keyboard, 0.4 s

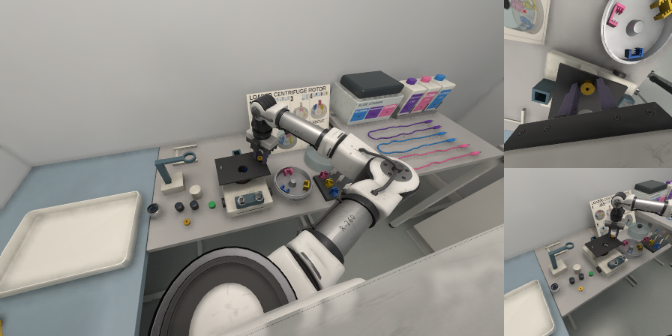R 34 520 482, -1 100 0, 75 0 -66, 33. Base. Head -17 50. Camera 1446, 0 77 64, 100 0 0

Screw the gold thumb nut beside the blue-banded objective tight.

> q45
